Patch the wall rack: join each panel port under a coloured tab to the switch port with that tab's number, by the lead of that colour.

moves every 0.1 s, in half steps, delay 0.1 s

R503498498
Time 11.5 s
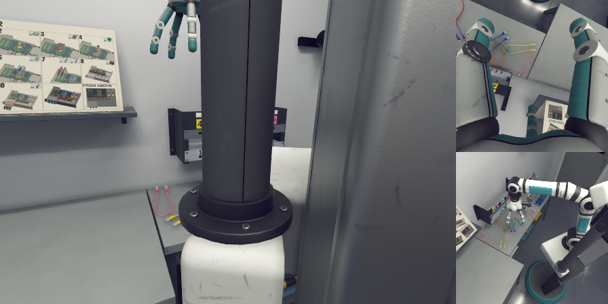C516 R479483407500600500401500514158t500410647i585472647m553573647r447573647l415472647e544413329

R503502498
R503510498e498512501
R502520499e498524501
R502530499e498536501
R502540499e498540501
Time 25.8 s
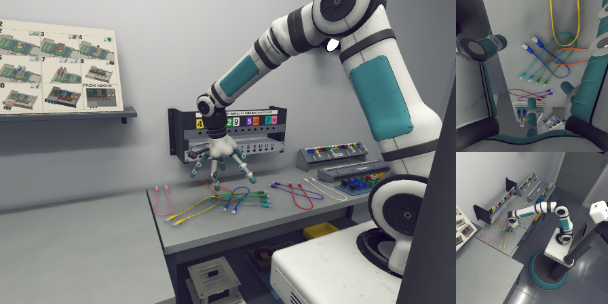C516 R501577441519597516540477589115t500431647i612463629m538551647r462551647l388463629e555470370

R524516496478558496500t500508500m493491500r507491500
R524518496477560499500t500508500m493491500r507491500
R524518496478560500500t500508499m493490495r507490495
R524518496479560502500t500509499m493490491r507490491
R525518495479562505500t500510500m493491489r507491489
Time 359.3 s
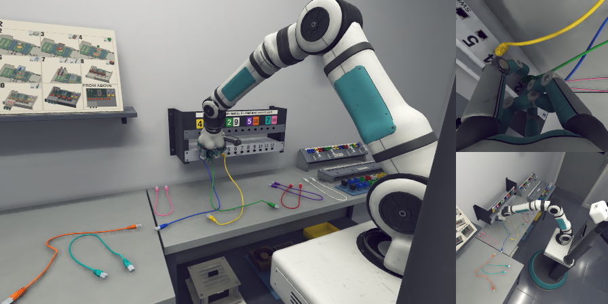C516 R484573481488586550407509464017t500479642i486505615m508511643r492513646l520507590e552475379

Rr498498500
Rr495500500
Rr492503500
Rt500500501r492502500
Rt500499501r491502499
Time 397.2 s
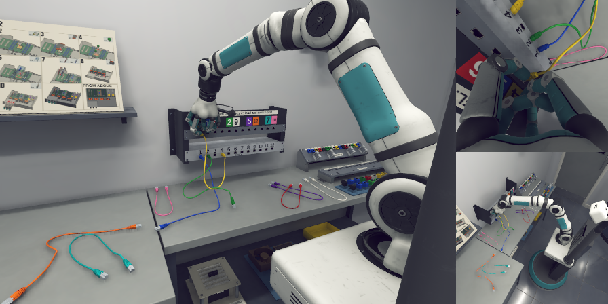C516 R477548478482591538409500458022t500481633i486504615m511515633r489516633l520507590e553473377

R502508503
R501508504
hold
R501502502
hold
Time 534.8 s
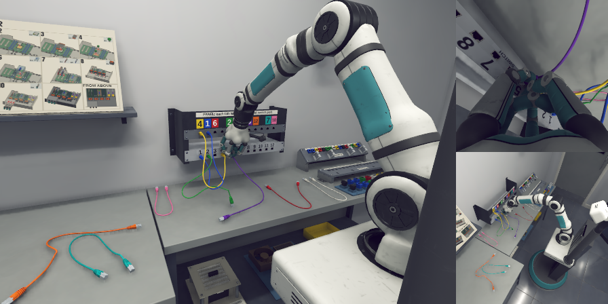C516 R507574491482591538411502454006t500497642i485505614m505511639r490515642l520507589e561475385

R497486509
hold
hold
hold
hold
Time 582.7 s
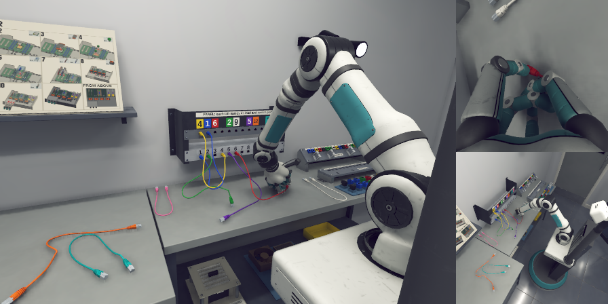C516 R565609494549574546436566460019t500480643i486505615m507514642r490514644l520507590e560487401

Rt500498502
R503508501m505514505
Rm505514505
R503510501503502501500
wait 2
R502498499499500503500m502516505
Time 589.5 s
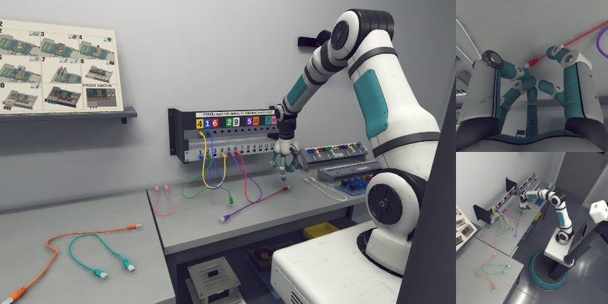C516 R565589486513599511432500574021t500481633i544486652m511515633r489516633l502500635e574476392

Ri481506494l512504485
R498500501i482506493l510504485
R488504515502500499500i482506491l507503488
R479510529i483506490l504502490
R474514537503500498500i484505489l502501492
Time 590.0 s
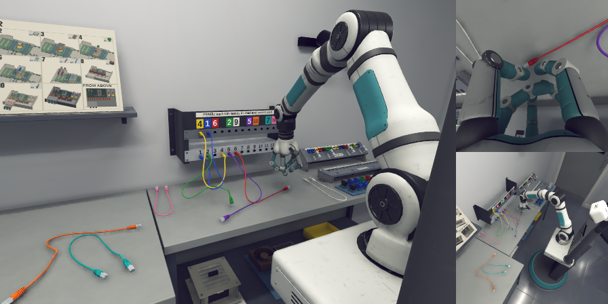C516 R564589487513598512432500574022t500481633i516495643m511515633r489516633l519506614e573477393

R475516538i485505488l501500493
R475514538503500498500i486505487l501500493
R476512536i487504486l500500493
R486506522502500499500i488504486l500500493
Ri489504485l499500494
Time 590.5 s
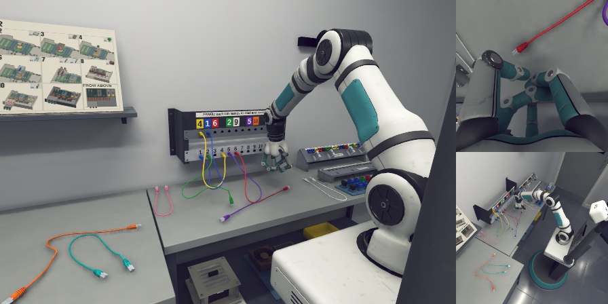C516 R557593497515598513432500574022t500481633i495502628m511515633r489516633l521507604e569484401

R502498499i490504485l499499494
R501498497i492503486
hold
Rl499499502
hold
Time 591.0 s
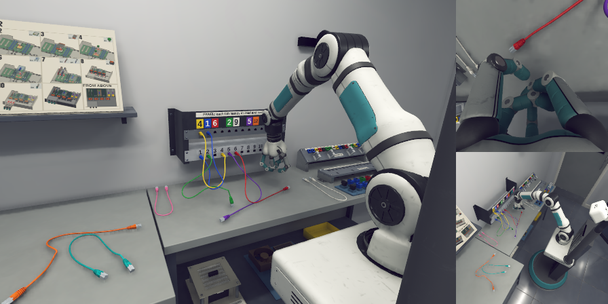C516 R556594499515598514432500574022t500481633i486504615m511515633r489516633l521507590e568485402

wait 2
R514510488510498510500
R525522480519494521500
R533526473525494526500
R531524474525494526500
R528522476524494525500
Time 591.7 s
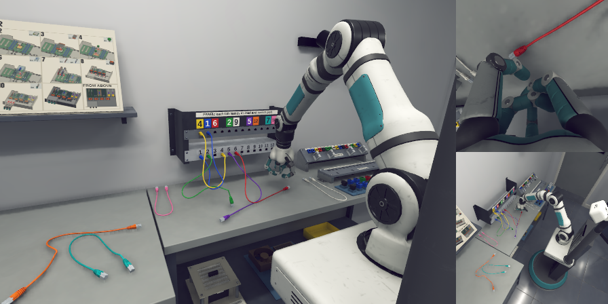C516 R560598496503597525431484570022t500481633i486504615m511515633r489516633l521507590e573480397

R524522479522494521500
R521520481518496519500
R515514487515496514500
R513510491512496511500
R512512492510498510500
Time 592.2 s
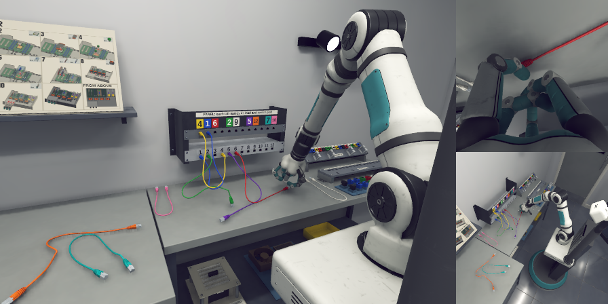C516 R565603491483589543434457561022t500481633i486504615m511515633r489516633l521507590e580476392

R512512492510498510500
R508514497508498509500
R503518508506498506500
R496520512504498502500
R495516513
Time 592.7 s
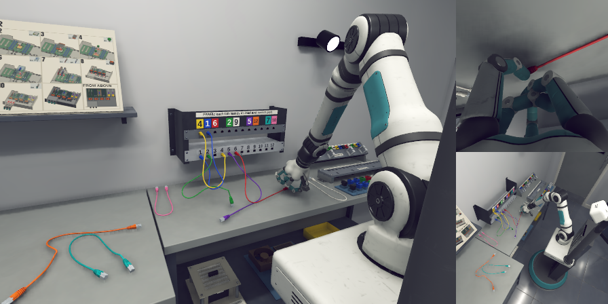C516 R567608492476584548436449557022t500481633i486504615m511515633r489516633l521507590e583477394

R496512508501500502500
R498510501
R501512497
R499514498
R497514499
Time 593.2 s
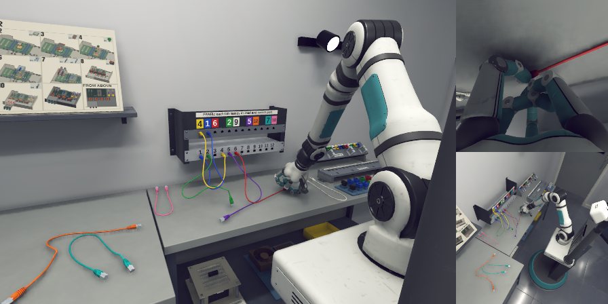C516 R566610493476584549436448557020t500484630i486504615m511515633r489516633l521507590e582480397

hold
hold
hold
R500496493
R503482483
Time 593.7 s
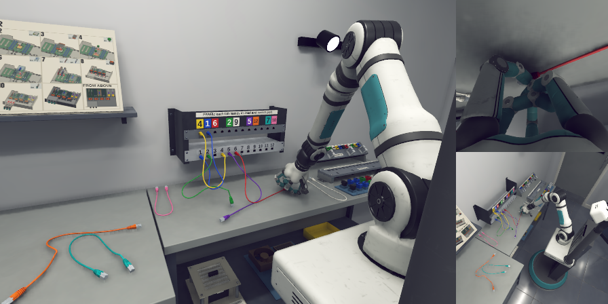C516 R567611493477584549436449557018t500487629i486504615m511515633r489516633l521507590e582480398

R507468478503500505500
R509460477
R510460476
R510466479
R505478487
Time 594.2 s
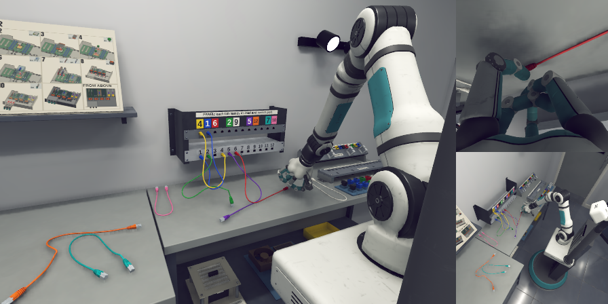C516 R568603487475583550437447556022t500481633i486504615m511515633r489516633l521507590e584475390

R503492493
hold
hold
R498506504495502496500
R493512512489502491500
R491514516488502489500
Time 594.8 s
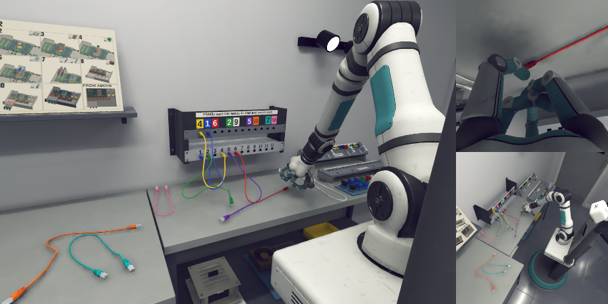C516 R569601486475583549437448557022t500481633i486504615m511515633r489516633l521507590e584473388

R495514518490504490500
R495518518492504491500
R495520518496502493500
R496520515
R497516509500500500500
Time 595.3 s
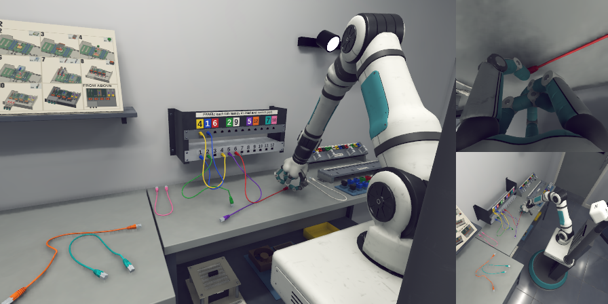C516 R567606491484590541434459563022t500481633i486504615m511515633r489516633l521507590e581478395

R498510504
R500510500
R501510497
R501508497
R501506497
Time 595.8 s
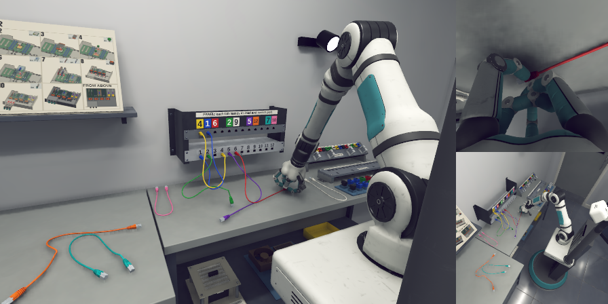C516 R566611493484590541434460563022t500481633i486504615m511515633r489516633l521507590e580480398

R500504500
R498504501
R495504503
R492502506
R490502507
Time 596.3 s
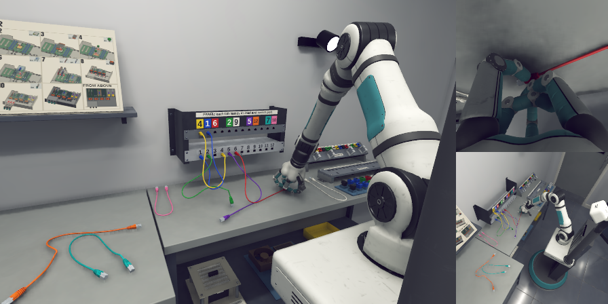C516 R566612493485590541434460563021t500482632i486504615m511515633r489516633l521507590e580480398

hold
hold
R500504500
hold
hold
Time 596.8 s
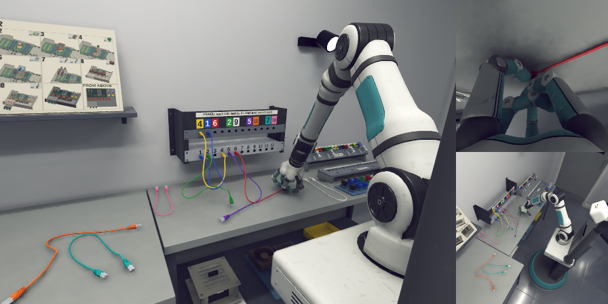C516 R565611494485590541433460563021t500483631i486504615m511515633r489516633l521507590e579481399

R500506500
R500508500
hold
R498510501
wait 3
Rt500499505m495493501r505493501
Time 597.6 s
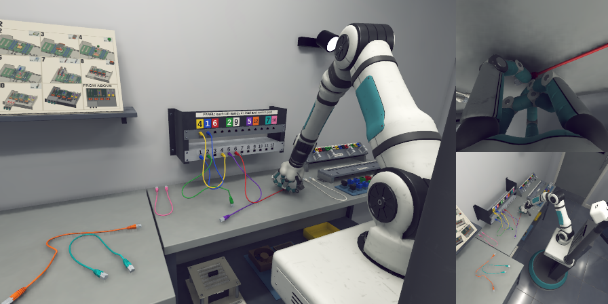C516 R565612494485590541433461563020t500484630i486504615m511515633r489516633l521507590e579481399

Rt500508505
Rt500513504m495493501r505493501
Rt500519493m494492497r506491497
Rt500522482m494491496r505489496
Rt500522478m494490495r504488494
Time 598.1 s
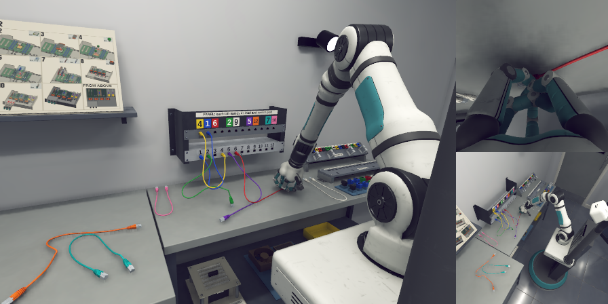C516 R565612495485590541434460563001t500499632i486505615m507510635r493512637l521507590e579481399

Rt500522478m493490494r505486491
Rt500521481m493489493
hold
Rt500521479
Rt500521476
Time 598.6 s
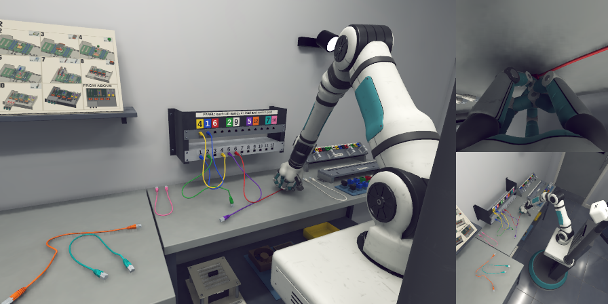C516 R565612494484590541434459563004t500503633i486506614m506512638r492512638l521508589e579481399

Rt500521477
Rt500520479r506486490
Rt500518483m495489492
R503498498t500518483m495489492
R503496498m496489492
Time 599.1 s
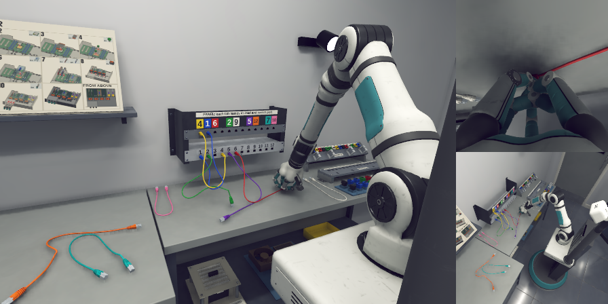C516 R565612494484590541434459563007t500505634i486506614m506514639r491511638l521507589e579481399

R502494499t500518482m496489493
R502492499
R502488496t500517481
R504484492
R505482489t500517481
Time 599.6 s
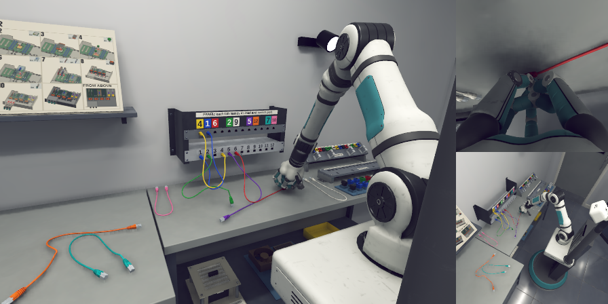C516 R565611494484590541434460563008t500506635i486506614m507515639r490510638l521508589e580481398

R504480488t500516484
R504482488t500516485
R505482489
R504488492
hold
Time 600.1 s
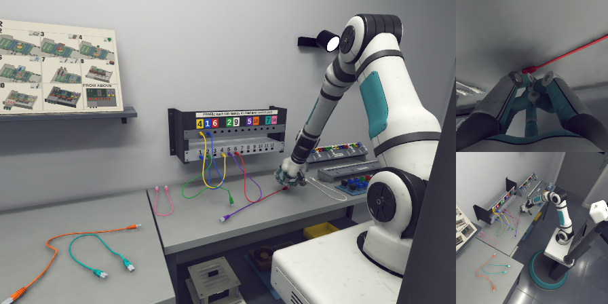C516 R566606492484590541434459563009t500507635i486506614m507515639r490510638l521508589e580477394

Rt500516484
Rt500516483
Rt500516482
hold
Rt500515486
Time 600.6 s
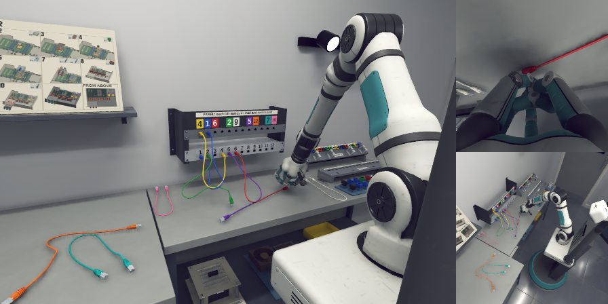C516 R566606491484590541434460563009t500507635i486506614m507515639r490510639l521508589e580477394

hold
hold
hold
Rt500515485
Rt500515484
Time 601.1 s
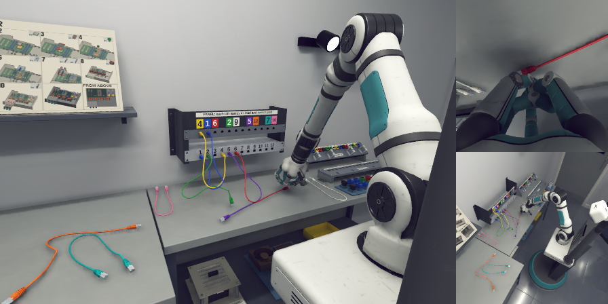C516 R566606491484590541434460563010t500507635i486506614m507515639r490511639l521508589e580477394

Rt500515483
Rt500515482
hold
Rt500515485
Rt500515486
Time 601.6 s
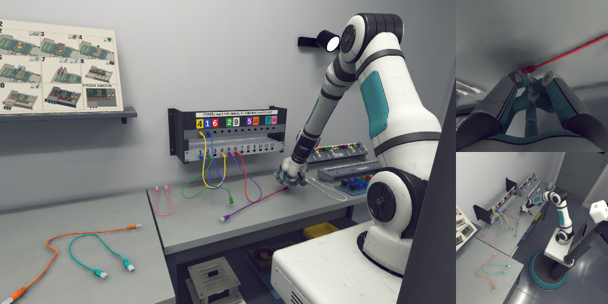C516 R566606491484590541434460563009t500507635i486506614m507515639r490510639l521507589e580477394

hold
hold
hold
Rt500515485
Rt500515484
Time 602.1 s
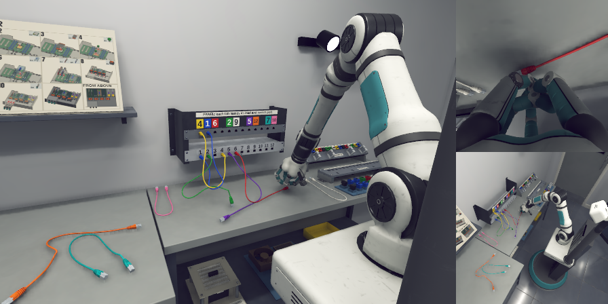C516 R566606491484590541434460563010t500508635i486506614m507515639r490510639l521508589e580477394

Rt500515483
R499496498496500498500t500497494i525490527m496489494r507494495l477491544
R496492501492500491500t500484499i585471538m499493493r505498494l418473564
R495490503485502486500t500482499i618461517m501497494r502502494l369457537
R498488504483502482500t500488494i613467505m503504496r498505495
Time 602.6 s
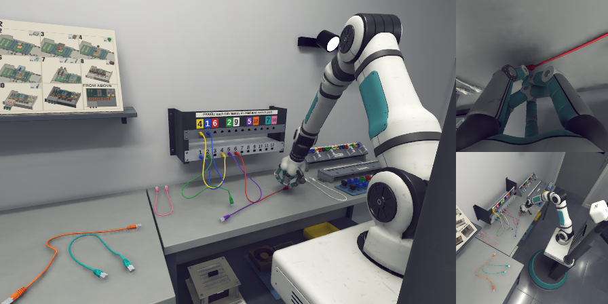C516 R565605491488592537432465565012t500484644i496491634m507513638r492509636l505503628e579477394

R498486504481502479500t500497492i593477483m505504497r497505497l410470484
R498492501486502483500t500494496i536490479
Rt500497497i515496489r498503500l489496492
R502498499t500500499m501501500l495498496
Rt500501500
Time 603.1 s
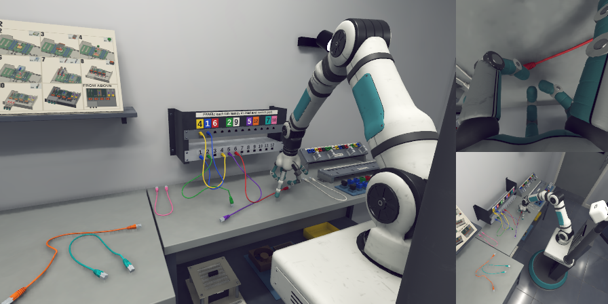C516 R565604492500596527430481569022t500480633i611464630m511515633r489515633l388464630e576479396

Rt500501500
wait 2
Ri503499497l497499497
Ri492503507l508503507
Ri490504509l516505512
Rl517506513
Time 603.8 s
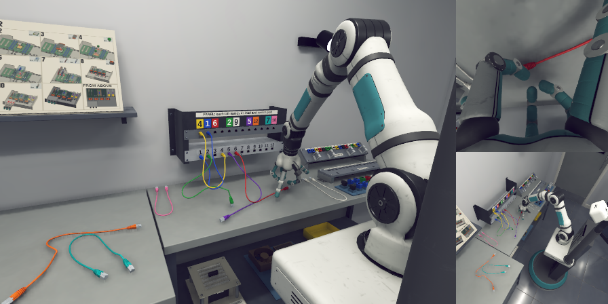C516 R565604492500596527430481569022t500481633i613463629m511515633r489516633l387463629e576479396

Ri493502505l518506512
Ri498500501l519506510
Ri499500500l520506509
Ri497501502l520506508
Ri495502503l520507506
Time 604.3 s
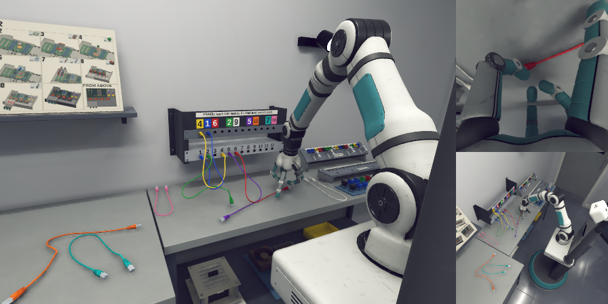C516 R565604492500596527430481569022t500481633i602467638m511515633r489516633l416473648e576479396

Ri494502503l521507504
Rl521507503
Rl521507501
Ri495502503l521507500
Ri489504505l521507498
